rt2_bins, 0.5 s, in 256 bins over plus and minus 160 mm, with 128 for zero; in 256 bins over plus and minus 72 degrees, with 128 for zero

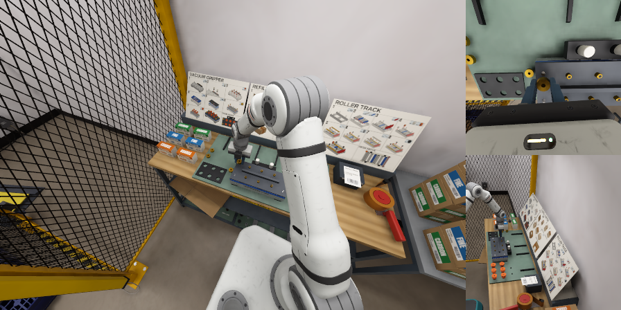R 441 375 901, 0 0 -100, 17 -99 0, 26. Base. Camera -9 184 1573, 55 28 -79, 46 -89 0

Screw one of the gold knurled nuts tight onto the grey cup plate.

0 135 129 113 128 128 127 254 128 128 128
